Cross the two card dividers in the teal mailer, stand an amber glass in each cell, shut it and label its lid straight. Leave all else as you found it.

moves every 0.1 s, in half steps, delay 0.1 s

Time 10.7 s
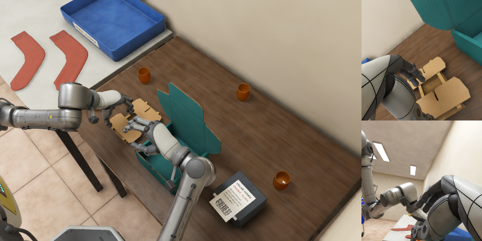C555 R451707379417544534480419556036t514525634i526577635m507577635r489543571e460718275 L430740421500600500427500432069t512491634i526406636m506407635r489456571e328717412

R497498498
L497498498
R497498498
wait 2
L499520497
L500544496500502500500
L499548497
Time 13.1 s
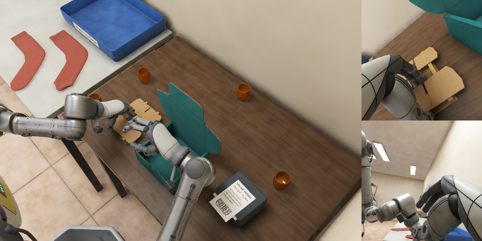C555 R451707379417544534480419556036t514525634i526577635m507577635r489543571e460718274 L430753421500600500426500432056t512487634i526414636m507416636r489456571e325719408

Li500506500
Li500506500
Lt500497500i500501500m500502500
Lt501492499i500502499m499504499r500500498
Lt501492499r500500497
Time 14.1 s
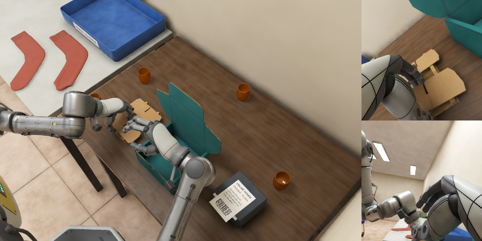C555 R451707379417544534480419556036t514525634i526577635m507577635r489543571e460718274 L430750421500600500426500432051t513486634i525419635m507418635r489456567e325719408

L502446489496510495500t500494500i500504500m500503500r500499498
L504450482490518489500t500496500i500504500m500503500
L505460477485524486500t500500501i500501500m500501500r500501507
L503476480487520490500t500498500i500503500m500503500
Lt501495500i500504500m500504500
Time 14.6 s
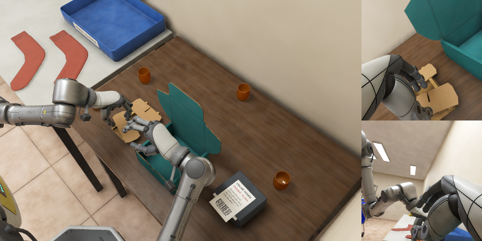C555 R451707379417544534480419556036t514525634i526577635m507577635r489543571e460718274 L432737416507599492418501443039t514479634i525425635m507421635r489457568e324716413

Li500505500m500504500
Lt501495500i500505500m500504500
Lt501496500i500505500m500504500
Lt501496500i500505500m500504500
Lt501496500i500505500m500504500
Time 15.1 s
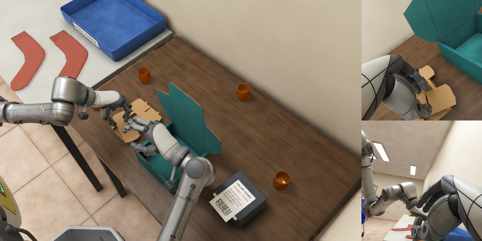C555 R451707379417544534480419556036t514525634i526577635m507577635r489543571e460718274 L432737416507599491417501445025t515471634i525433635m507428635r489457571e323715414

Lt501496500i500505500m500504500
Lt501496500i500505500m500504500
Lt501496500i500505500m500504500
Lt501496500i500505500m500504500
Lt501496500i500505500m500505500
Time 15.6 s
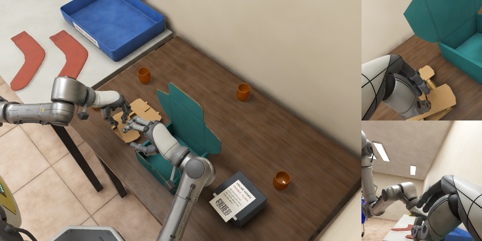C555 R451707379417544534480419556036t514525634i526577635m507577635r489543571e460718274 L432737416507599491417501445012t516465634i526441636m507435635r489457571e323715414

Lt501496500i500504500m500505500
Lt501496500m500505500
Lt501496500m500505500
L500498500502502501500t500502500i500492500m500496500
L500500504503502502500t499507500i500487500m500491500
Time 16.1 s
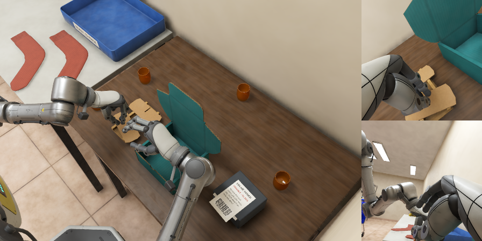C555 R451707379417544534480419556036t514525634i526577635m507577635r489543571e460718274 L432737416507599491417501445000t517459634i526445636m507442635r489457571e323715414

L499504509503502502500t498510500i499491499m500488500
L499504509503504502500t498511500i500487500m500488500
L499504509505504503500t498511500i500487500m500489500
L499504509505504503500t498511500i501486500m500489500
L499504509503504502500t498511500i500488500m500489500
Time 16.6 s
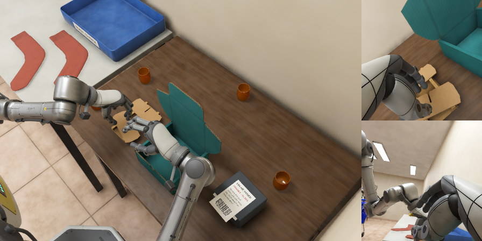C555 R451707379417544534480419556036t514525634i526577635m507577635r489543571e460718274 L432738418505600494415501447031t515473634i525427635m507425635r489457571e324714416

L500504507503504502500t498511500i500489500m500489500
L499504509505504503500t498511500i500489500m500490500
L499504509505504503500t499509500i500491500m500492500
L500504507505504503500i500495500m500495500
L500504507503504502500
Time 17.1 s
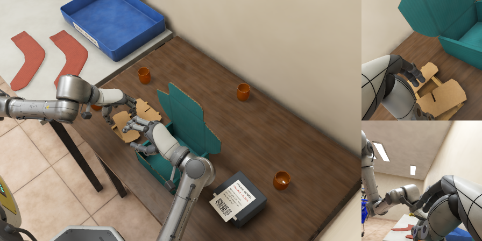C555 R451707379417544534480419556036t514525634i526577635m507577635r489543571e460718274 L432740421501600498413500451067t512491634i526407635m507408635r489457571e324713418

L500502507503504502500
hold
hold
hold
L497522498
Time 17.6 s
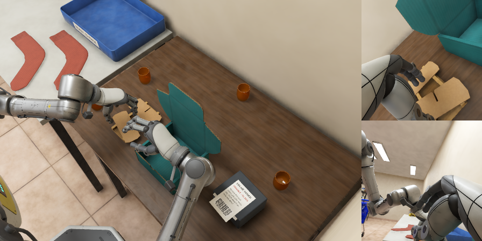C555 R451707379417544534480419556036t514525634i526577635m507577635r489543571e460718274 L432740423500600500412500453069t512492634i526407635m507407635r489457571e325712420

L495544497
L495548497
L497540498
L498530499
L499520497
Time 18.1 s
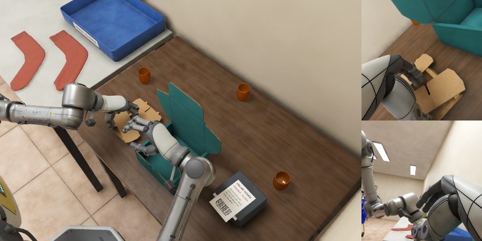C555 R451707379417544534480419556036t514525634i526577635m507577635r489543571e460718274 L432751422500600500412500453070t512492634i526407635m507407635r489457571e322714416

L497514498t500499500
hold
hold
hold
hold
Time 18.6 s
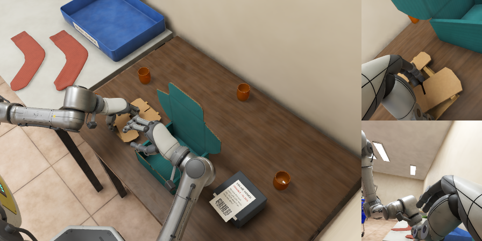C555 R451707379417544533480419556036t514525634i526577635m507577635r489543571e460718274 L432753422500600500412500453069t512492634i526407635m507407635r489457571e322714415

Lt500499500i500502500m500502500
Lt501496500i500505500m500505500
Li500505500m500505500
Lt501496500i500505500m500505500
Lt501496500i500505500m500505500
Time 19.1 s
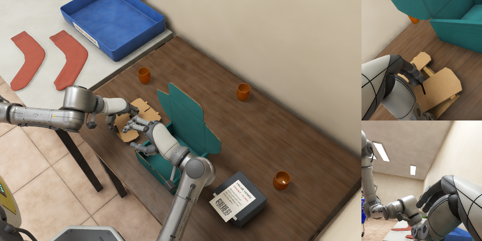C555 R451707379417544534480419556036t514525634i526577635m507577635r489543571e460718274 L432753422500600500412500453061t512488634i526411635m507411635r489457571e322714415

Lt501496500i500505500m500505500
Lt501496500i500505500m500505500
Lt500501500i500505500m500499500
Lt500497500i500501500m500501500
Lt500493499i500502499m500503499r500500497
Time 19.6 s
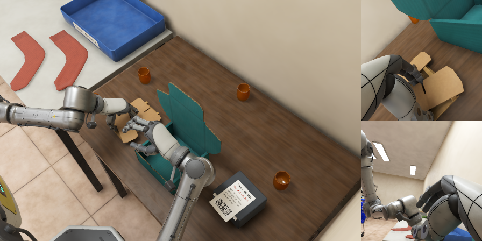C555 R451707379417544534480419556036t514525634i526577635m507577635r489543571e460718274 L432753422500600500412500453052t513485634i526418635m507416635r489457571e322714415

L500496500t500493499
R500500500 L500486500t500500501i500499500m500502500r500500501
L498474499t500502501m500504501
L499460497
L499450497498500499500m500505500
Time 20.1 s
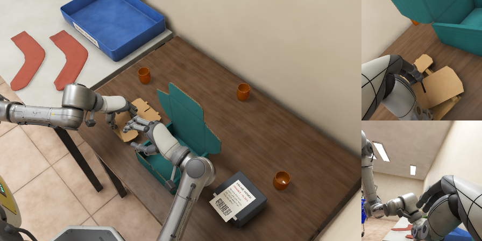C555 R451707379417544533480419556036t514525634i526577635m507577635r489543571e460718275 L432749422500600500412500453048t513483635i526418635m507421635r489457571e322714416

L503444488493508496500m500505500e505484526
L505446477487516490500m500505500e497480528
R500498500500498500500 L504456470482520487500m500505500e486482522
L505466465481522486500m500505500e484484518
L503476472484518488500m500505500
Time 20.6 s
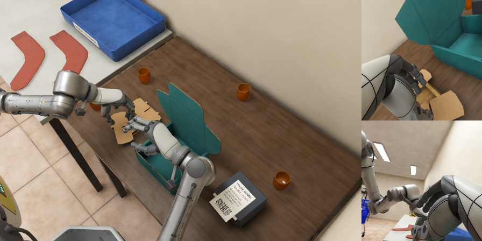C555 R451707379416544533480419556036t514525634i526577635m507577635r489543571e460718275 L433736417507599490407503463044t513483635i526417635m507429635r489457572e321710421

L502488485493510493500m500505500
Lm500505499
L498500499498500499500m500505499
L498500499m500505500
hold
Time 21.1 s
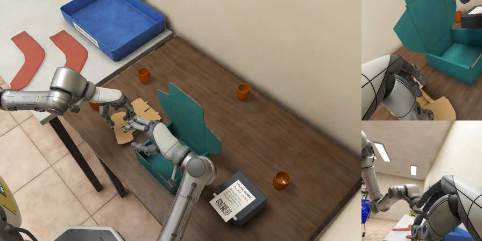C555 R451707379416544533480419556036t514525634i526577635m507577635r489543571e461717275 L434734414511598483405505469040t513483635i526417635m507437635r489457572e319709423

Lm500504500
Lm500505500
Lm500505500
Lt501495499m500499500
Lt501490499i500503500m500501499r500499498
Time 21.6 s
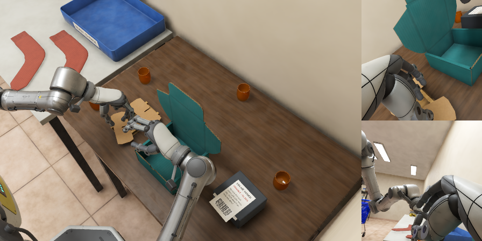C555 R451707379416544533480419556036t514525634i526577635m507577635r489543571e461717275 L434734414511598483405505469036t513483635i526417635m507444635r489457572e319709423

Lt501496500i500502500m500502500r500499500
Lt501496500i500504500
Lt501495500i500504500r500500501
Li500504500
Lt501495500i500504500
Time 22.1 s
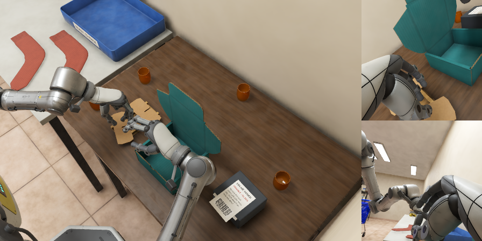C555 R451707379416544533480419556036t514525634i526577635m507577635r489543571e461717275 L434734414511598483405505469023t515473634i526423635m507445635r489456571e319709423

Lt501496500i500504500
Lt501496500i500504500
Lt501496500i500504500
Lt501496500i500504500
Lt501496500i500504500
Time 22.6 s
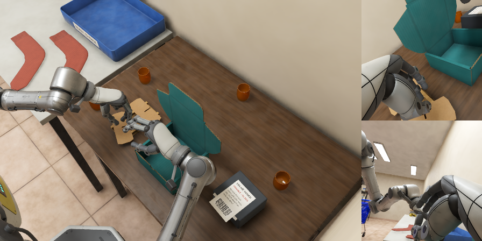C555 R451707379416544533480419556036t514525634i526577635m507577635r489543571e461717275 L434734414511598483405505469014t516467634i526429635m507445635r489456572e319709423

Lt501496500i500504500
Lt501496500i500504500
Lt501497500i500504500
Lt500497500i500505500
Lt500497500i500505500
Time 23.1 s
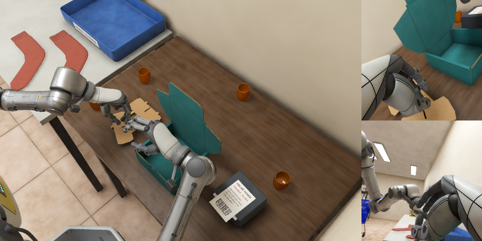C555 R451707379416544533480419556036t514525634i526577635m507577635r489543571e461717275 L434734414511598483405505469005t517461634i526435635m507445635r489456572e319709423

Lt500499500i500503500m500497500
L497500501502498501500t499505500i500497500m500489500
L493504503505496503500t499508500i500492500m500487500
L492508505507494504500t498510500i500490500m500487500
L492508505507494504500t498511500i500489500m500488500
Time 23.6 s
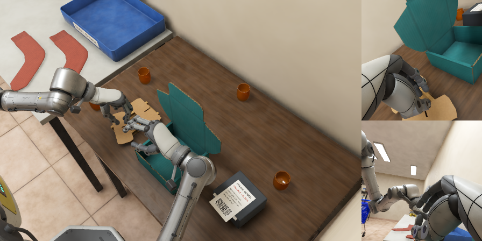C555 R451707379416544533480419556036t514525634i526577635m507577635r489543571e461717275 L433735415510599486406505467016t516465634i526433635m507434635r489456572e319709422

L492508505504494505500t498511500i500489500m500489500
L492508505504494505500t498511500i500489500m500489500
L494508506507496504500t498511500i500489500m500489500
L495508504507496504500t498511500i500489500m500489500
L492508505507494504500t498511500i500490500m500490500
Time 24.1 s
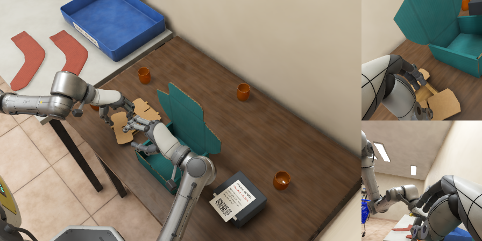C555 R451707379416544533480419556036t514525634i526577635m507577635r489543571e461717275 L432737417506599491407503463048t513481634i526417635m507417635r489456572e319710421

L492508505507494504500t499509500i500491500m500491500
L494508506507494504500i500495500
L494508506506494506500
L492508505506494506500
L492508505507494504500
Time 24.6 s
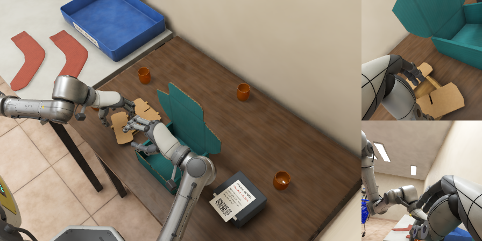C555 R451707379416544533480419556036t514525634i526577635m507577635r489543571e461717275 L430740419502600497409500458072t511493634i526405635m507405635r489456572e320711419

L493506503505496503500
hold
hold
L500502500
L500522500
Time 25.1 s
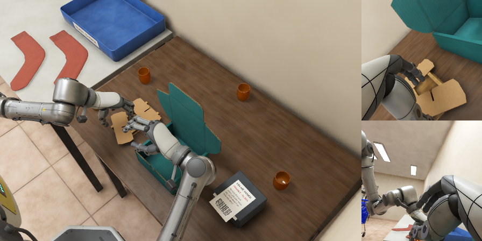C555 R451707379416544533480419556036t514525634i526577635m507577635r489543571e461717275 L429742420500600500411500455072t511493634i526405635m507405635r489456572e321712418

L498540499
L499540497
L498534499
L497526498
L497518498
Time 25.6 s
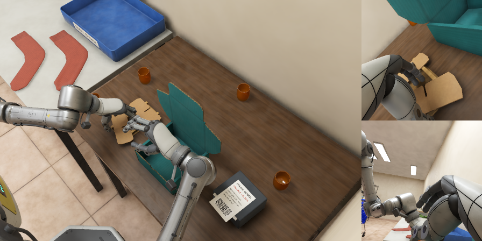C555 R451707379416544533480419556036t514525634i526577635m507577635r489543571e461717275 L429751420500600500411500455072t511493634i526405635m507405635r489456572e319714415

L498508499
hold
hold
Lt501497500i500504500m500504500
Lt501495500i500505500m500505500
Lt501495500i500505500m500505500
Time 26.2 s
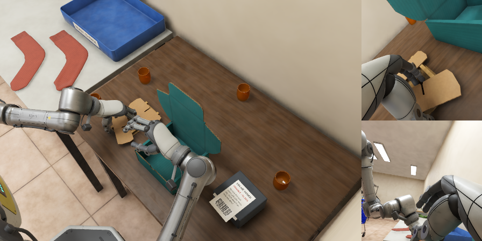C555 R451707379416544533480419556036t514525634i526577635m507577635r489543571e461717275 L429753420500600500410500455071t512493634i526406635m507405635r489456572e319714414

Lt501496500i500505500m500505500
Lt501496500i500505500m500505500
Lt501496500i500505500m500505500
Lt501496500i500505500m500505500
Lt500501500i500505500m500499500
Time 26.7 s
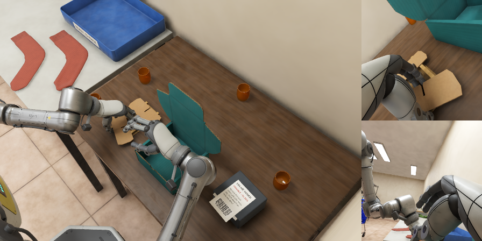C555 R451707379416544533480419556036t514525634i526577635m507577635r489543571e461717275 L429753420500600500410500455056t513486634i526415635m507413635r489456572e319714414

Li500501500m500499500
Lt500495500i500501500m500502500r500500499
Lt500493500i500501500m500504500r500500497
Lt500493500i500502500m500504500r500500497
Lt500501500i500503500r500500501
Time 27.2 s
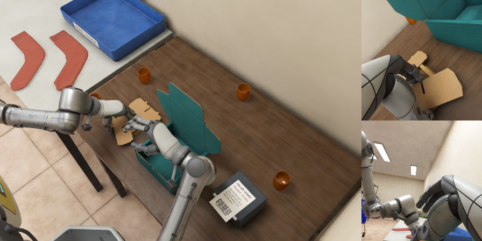C555 R451707379416544533480419556036t514525634i526577635m507577635r489543571e461717275 L429753420500600500410500455049t513482634i526418636m507416635r489456569e319714414

Lt500501500i500501500m500504500
Lt500501500m500505500
Li500499500m500505500
Lm500505500
L498500499502500497500t500495500i500503500m500501500
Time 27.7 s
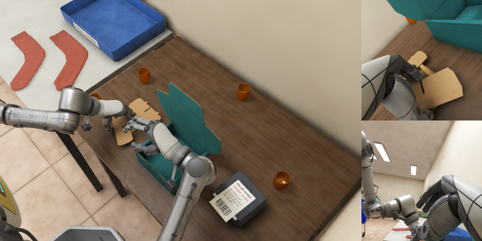C555 R451707379416544533480419556036t514525634i526577635m507577635r489543571e461717275 L429753420500600500410500455047t513483634i526419636m507422635r489456571e319714414

L498502499505500491500t500498500i500502500m500498500
L498502496504500490500t501495500i500502500
Li500502500m500502500
L498496499501500498500t500493499i499503499m500505499r500500497
L498494499t500494499
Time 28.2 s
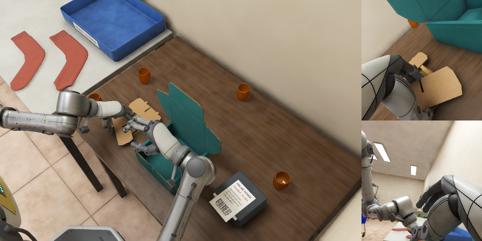C555 R451707379416544533480419556036t514525634i526577635m507577635r489543571e461717275 L429753420505600502411505455043t513480634i526421636m507422635r489456571e316715412

L498490499t500495499r500500497
L498484499t500497499i500502500r500500497
L498482499m500501500
L498482499r500500499
L500486500t500496500
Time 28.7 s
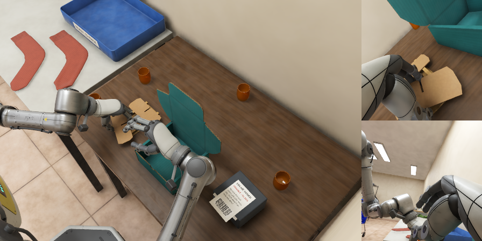C555 R451707379416544533480419556036t514525634i526577635m507577635r489543571e461717275 L429750420505600502411506455040t514480634i525422635m507426635r489456566e316715413

Lt500496500
hold
L499498497t500497500r500500501
Lt499498500i500501500
L501498498499492502500t499498499m500500501r500500502
L505500499498476503500t500498499
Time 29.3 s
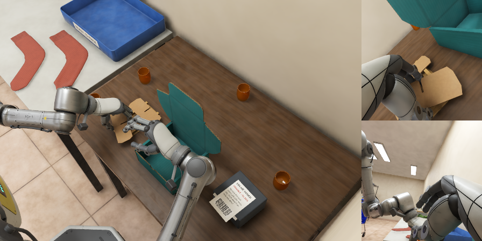C555 R451707379416544533480419556036t514525634i526577635m507577635r489543571e461717275 L429749420505600502411505455040t514480634i525422635m507426635r489456567e317714413

L509502496497466505500t500498500r500500502e541524471
L510502495496464507500t500498500m500501499
L511502497496468507500t500497500
L508508498497474505500t500497500
L504512498500482504500t500497500
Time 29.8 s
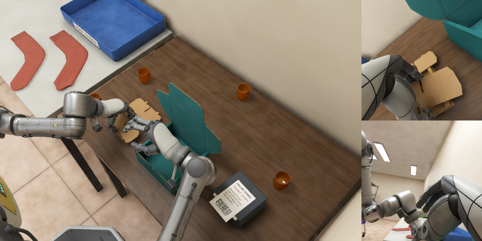C555 R451707379416544533480419556036t514525634i526577635m507577635r489543571e461718275 L431750419500600499428499431041t514480634i526422635m507426635r489456569e326720406

L499514497t499497500
L498512499500498500500t499498499
Lt499498499
Lt500498500
Lt500496500
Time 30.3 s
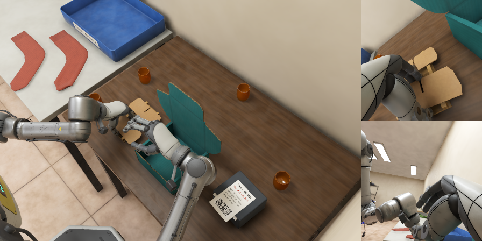C555 R451707379416544533480419556036t514525634i526577635m507577635r489543571e461718275 L432753419498600498432498427041t514480634i526422635m507425635r489456569e329722403

Lt500495500i500502500m500501500r500500499
Lt500498500i500501500
Lt500501500i499500500m500501500r500500501
Li500499500m500499500r500500501
Lt500501500
Lt500501500i500498500m500498500
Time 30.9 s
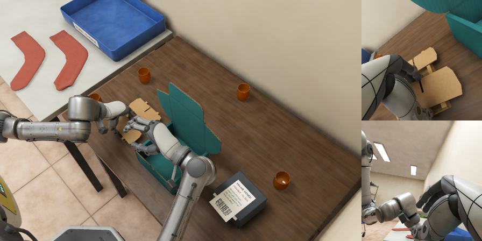C555 R451707379416544533480419556036t514525634i526577635m507577635r489543571e461718275 L432753419498600498432498427042t513481634i525421635m507425635r489456569e329722403

Lt500502500i500498500m500498500
Lt499505500i500495500m500494500
Lt499508500i500492500m500488500r500500501
Lt498509500i500490500m500486500
Lt499507500i500491500m500489500r500500501
